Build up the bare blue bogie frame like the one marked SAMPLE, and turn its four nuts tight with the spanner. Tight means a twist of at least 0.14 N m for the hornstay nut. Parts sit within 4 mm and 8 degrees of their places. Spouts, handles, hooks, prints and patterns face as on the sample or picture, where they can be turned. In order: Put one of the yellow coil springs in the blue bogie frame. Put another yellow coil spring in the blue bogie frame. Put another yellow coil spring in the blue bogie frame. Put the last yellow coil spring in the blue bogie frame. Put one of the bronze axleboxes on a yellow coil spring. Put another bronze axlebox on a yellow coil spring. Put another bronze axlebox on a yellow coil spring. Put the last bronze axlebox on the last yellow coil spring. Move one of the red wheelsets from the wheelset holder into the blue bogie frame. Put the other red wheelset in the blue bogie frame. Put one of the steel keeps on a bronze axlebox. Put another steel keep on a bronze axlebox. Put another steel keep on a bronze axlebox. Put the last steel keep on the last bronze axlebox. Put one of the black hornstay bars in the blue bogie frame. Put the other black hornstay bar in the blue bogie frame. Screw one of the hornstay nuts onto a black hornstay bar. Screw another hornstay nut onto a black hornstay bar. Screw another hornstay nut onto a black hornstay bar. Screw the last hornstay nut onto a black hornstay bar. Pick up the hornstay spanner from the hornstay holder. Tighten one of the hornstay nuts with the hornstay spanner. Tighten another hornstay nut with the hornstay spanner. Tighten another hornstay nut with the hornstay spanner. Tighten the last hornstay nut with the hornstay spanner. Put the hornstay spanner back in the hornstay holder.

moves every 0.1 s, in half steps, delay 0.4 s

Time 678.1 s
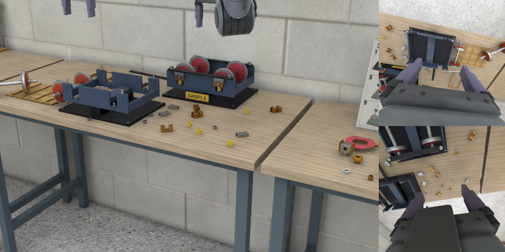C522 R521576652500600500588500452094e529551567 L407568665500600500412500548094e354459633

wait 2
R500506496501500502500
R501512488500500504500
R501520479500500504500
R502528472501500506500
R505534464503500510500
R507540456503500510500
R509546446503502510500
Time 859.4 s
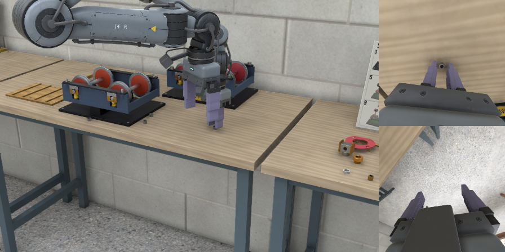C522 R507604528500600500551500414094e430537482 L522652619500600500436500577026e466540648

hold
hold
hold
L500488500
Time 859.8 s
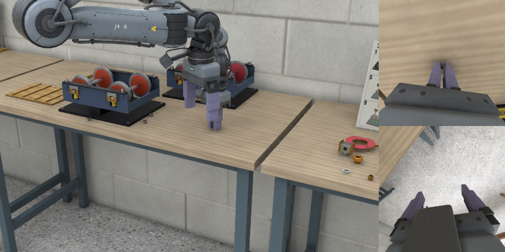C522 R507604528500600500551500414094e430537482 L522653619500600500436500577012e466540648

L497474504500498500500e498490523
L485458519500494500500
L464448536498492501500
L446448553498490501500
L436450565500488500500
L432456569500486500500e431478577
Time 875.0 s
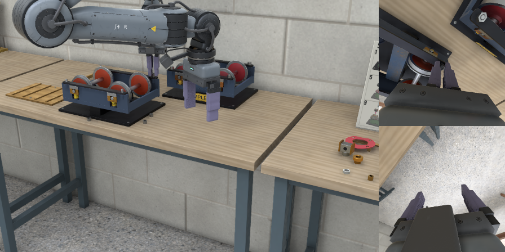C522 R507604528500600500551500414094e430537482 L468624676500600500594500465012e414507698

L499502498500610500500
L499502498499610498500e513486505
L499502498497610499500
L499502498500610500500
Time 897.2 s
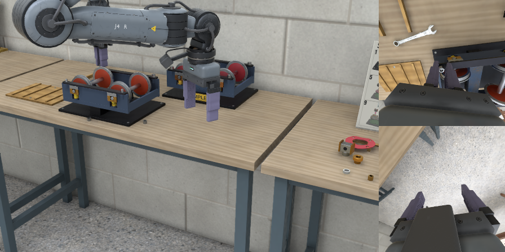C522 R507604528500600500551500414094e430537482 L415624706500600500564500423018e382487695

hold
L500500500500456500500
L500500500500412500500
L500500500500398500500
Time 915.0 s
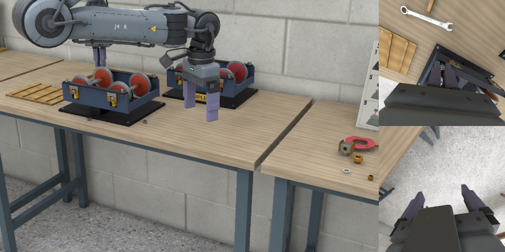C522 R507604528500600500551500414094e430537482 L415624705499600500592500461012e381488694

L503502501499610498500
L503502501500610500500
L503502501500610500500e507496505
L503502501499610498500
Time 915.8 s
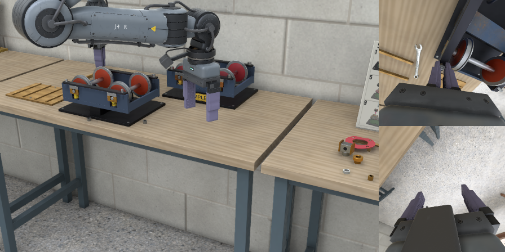C522 R507604528500600500551500414094e430537482 L415624706500600500454500411012e381488695

hold
hold
hold
hold
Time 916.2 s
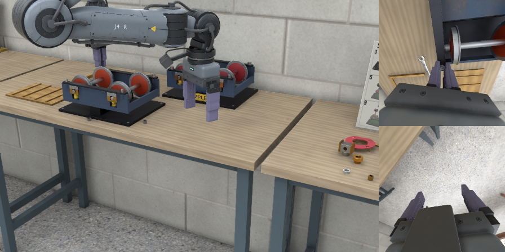C522 R507604528500600500551500414094e430537482 L415624706500600500429500430012e381488695

hold
hold
hold
hold
L499500498498454501500
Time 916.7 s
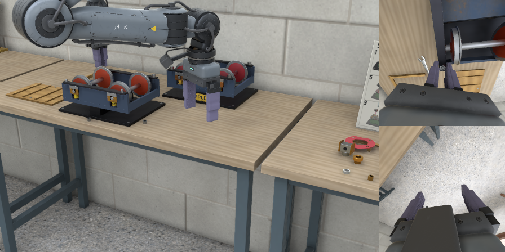C522 R507604528500600500551500414094e430537482 L415624706500600500429500429018e381488695

L499500498498408501500
L500500500500392500500
L500502500500390500500
L500500500500388500500
L501500502500388500500
L498500501500390500500
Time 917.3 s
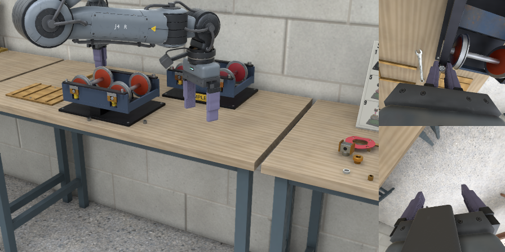C522 R507604528500600500551500414094e430537482 L415624706500600500476500403018e381488695

L500500500500390500500
L500500500500390500500
L500500500500390500500
L500500500500390500500
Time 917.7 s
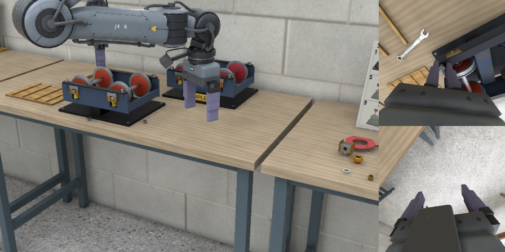C522 R507604528500600500551500414094e430537482 L415624706500600500557500418018e381488695

L500500500500390500500
L500500500500390500500
L502500499500390500500
L499500498500390500500
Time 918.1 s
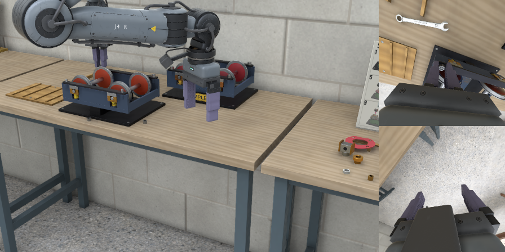C522 R507604528500600500551500414094e430537482 L415624706500600500599500487018e381488694

L500500500500390500500
L501500502500390500500
L500500500500390500491
L500500500500390500500
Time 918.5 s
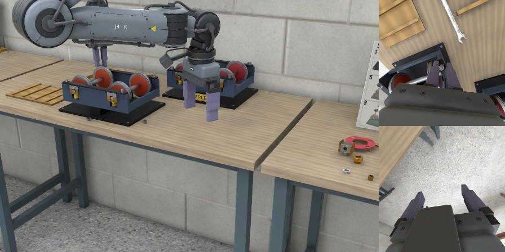C522 R507604528500600500551500414094e430537482 L415624705500600501576499565018e381488694

L500500500499404498500
L501500502500482500500
L498500501500566500500
L498500501500604500500
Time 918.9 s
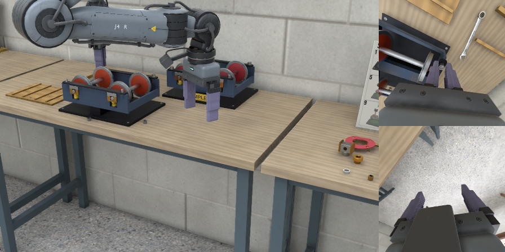C522 R507604528500600500551500414094e430537482 L415624705500600501503499600014e381488694

L499500503500610500500
L499500503500610500500
L499500503502610499500
L499500503503610501500
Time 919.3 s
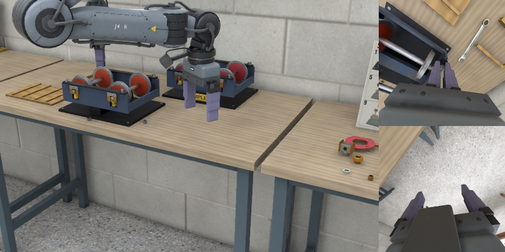C522 R507604528500600500551500414094e430537482 L415624705500600500529500596012e381488694

L499500503503610501500
L500500504500610500500
L502500504500610500500
L502500504502610499500
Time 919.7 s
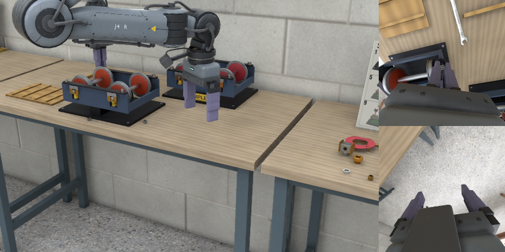C522 R507604528500600500551500414094e430537482 L415624705500600500591500542012e381488694

L502500504502610499500
L502500504502610499500
L502500504502610499500
L504500503502610499500
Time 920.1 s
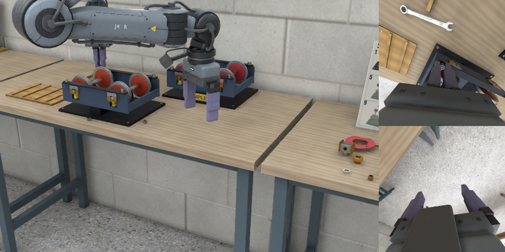C522 R507604528500600500551500414094e430537482 L415625705500600500592500461012e381488694

L504500503500610500500
L504500503500610500500
L503500501501610497500e504494504
L503500501501610497500
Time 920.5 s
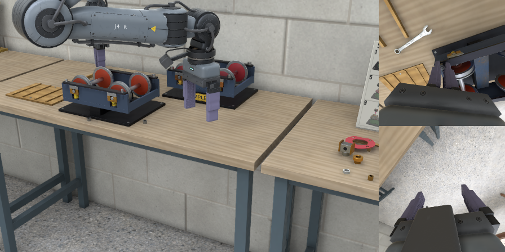C522 R507604528500600500551500414094e430537482 L414625705500600500533500406012e381488694

L503500501500610500506
L503500501500568500500
hold
hold
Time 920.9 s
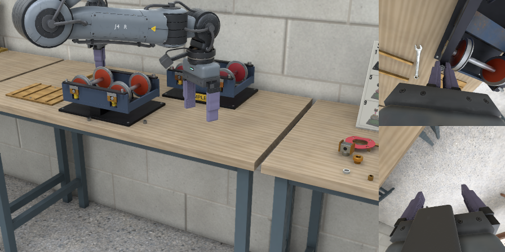C522 R507604528500600500551500414094e430537482 L415625706500600500453500412012e381488695

L502500499500500500500
hold
hold
hold
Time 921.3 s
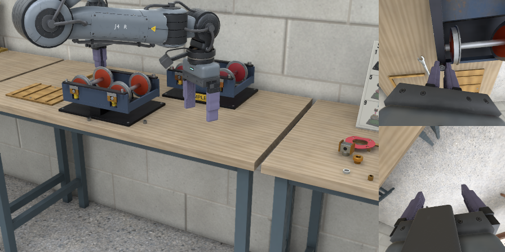C522 R507604528500600500551500414094e430537482 L415625706500600500429500429018e382488695

L500500500500456500500
L500500500500412500500
L500500500500398500500
L498500501500398500500
L500500500500398500500
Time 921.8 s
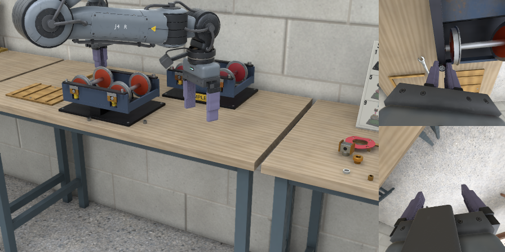C522 R507604528500600500551500414094e430537482 L415625706500600500432500426018e381488695

L500500500500396500500
L500500500500396500500
L500500500500398500500
L500500500500396500500
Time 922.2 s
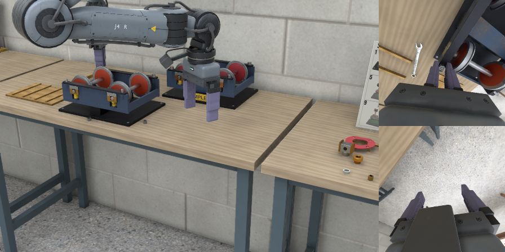C522 R507604528500600500551500414094e430537482 L415625706500600500502500400018e381488695

L500500500500396500500
L500500500500398500500
L499500498500396500500
L500500500500396500500
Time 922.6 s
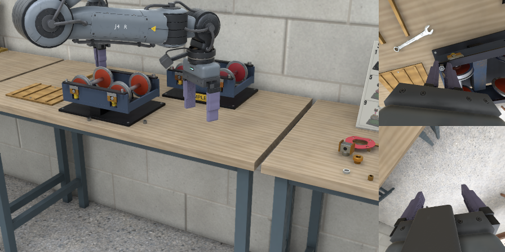C522 R507604528500600500551500414094e430537482 L415625706500600500572500431018e381488695

L500500500500396500491
L500500500500398500500
L500500500500412500500
L500500500500484500500
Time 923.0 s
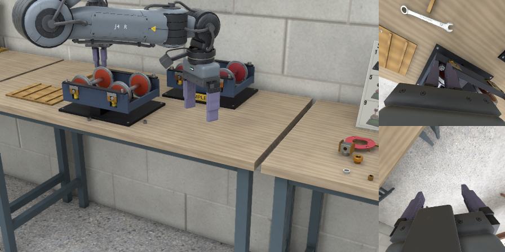C522 R507604528500600500551500414094e430537482 L415625706500600501599500512018e381488694

L500502500500560500500
L503500501500596500500
L501500502500604500500
L501500502500604500500
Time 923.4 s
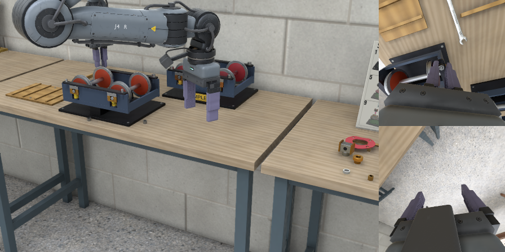C522 R507604528500600500551500414094e430537482 L415625705500600500578500563013e381488694

L501502502500602500500
L501502502500602500500
L501502502500602500500
L501502502500602500500
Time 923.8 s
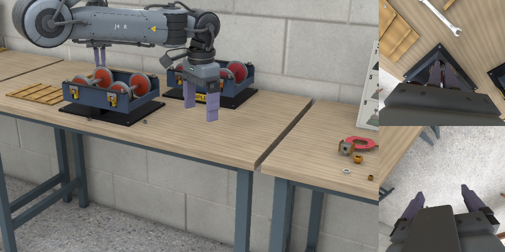C522 R507604528500600500551500414094e430537482 L415625705500600500600500497012e381488694

L501502502500602500500
L501502502502602499500
L501502502502596499500
L501502502500560500500
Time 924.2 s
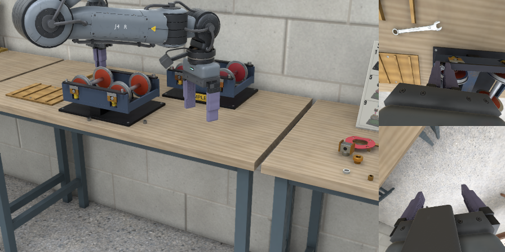C522 R507604528500600500551500414094e430537482 L415625705500600500570500428012e381488694

hold
hold
hold
L501500502500500500506
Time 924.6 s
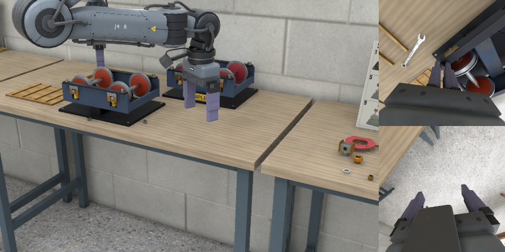C522 R507604528500600500551500414094e430537482 L415625705500600500505500400012e381488694

hold
hold
hold
L499488498
L499464498
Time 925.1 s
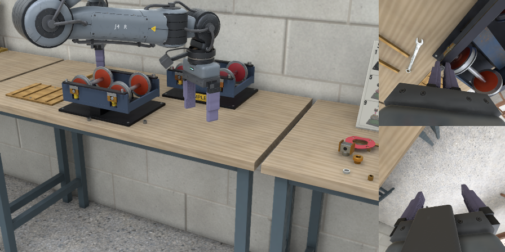C522 R507604528500600500551500414094e430537482 L415625705500600500501500400014e381488694

L500448487501494497509
L499450462500486496500
L499458434500478496500
L499462416502472495500
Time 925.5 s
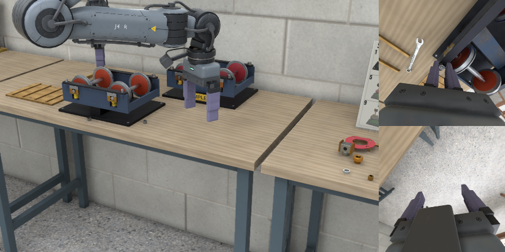C522 R507604528500600500551500414094e430537482 L415621705500600500501500400018e380486694

L500466404501470493500
L500468400501470493500
L499472398501470493500
L497474399501470493500
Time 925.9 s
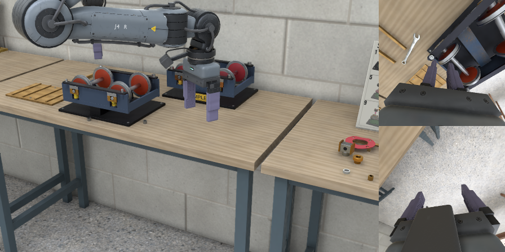C522 R507604528500600500551500414094e430537482 L415611693503600501517501401027e375475692

L498474401502470495500
L500476400504470494500
L501480403504472494500
L500486411502474495500
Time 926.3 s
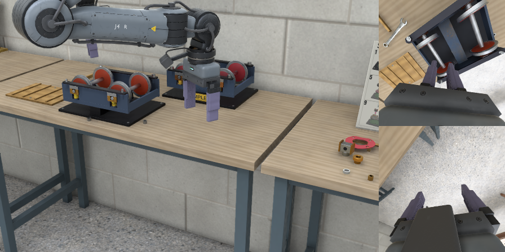C522 R507604528500600500551500414094e430537482 L414604670508600504539500408027e373470691

L499510427504476494500
L498548445504474496500
L499578462504472496500
L502596477505470493500
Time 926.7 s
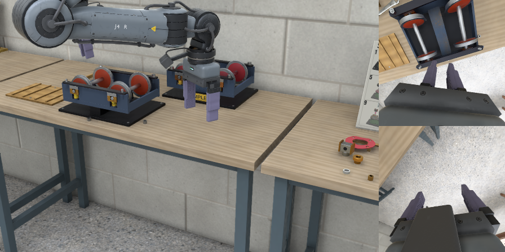C522 R507604528500600500551500414094e430537482 L414600649511599508558500419027e373475691

L501602488506470495500e531610480
L499604494504470496500
L502598499504472496500
L497588499505476497500
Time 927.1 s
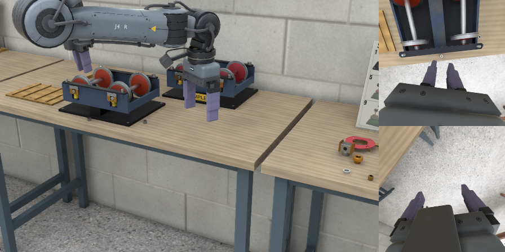C522 R507604528500600500551500414094e430537482 L413615640513598514574500433027e377500689

L498566501504482498500
L501538502
L499518503501498502500
L500508500
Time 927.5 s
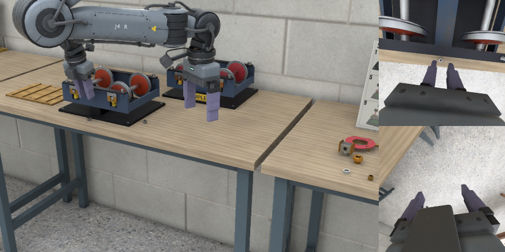C522 R507604528500600500551500414094e430537482 L413637639512597520586500450027e383519683

L499504498500500500500
hold
hold
hold
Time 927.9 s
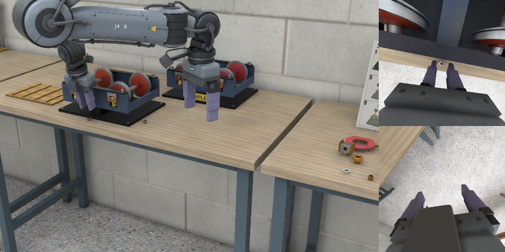C522 R507604528500600500551500414094e430537482 L413642639511597521588500453027e384523681

L500514500
L500530500
L502538499500498500500
L502536499
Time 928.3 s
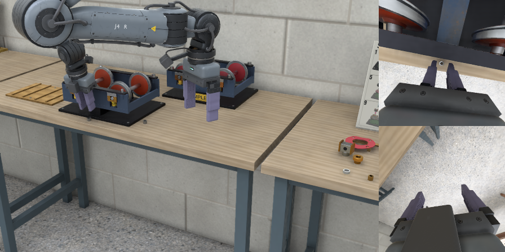C522 R507604528500600500551500414094e430537482 L413643639512597521588500453027e384523681

L500526500
L498516501500500500483
L500508500
L500504500
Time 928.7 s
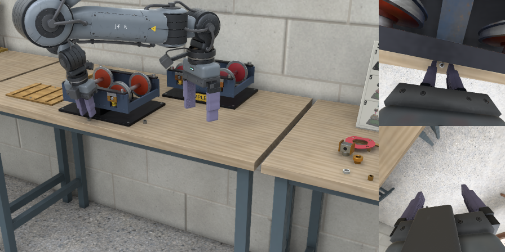C522 R507604528500600500551500414094e430537482 L413650639511597522589500454027e385527679

L500502500
hold
hold
hold
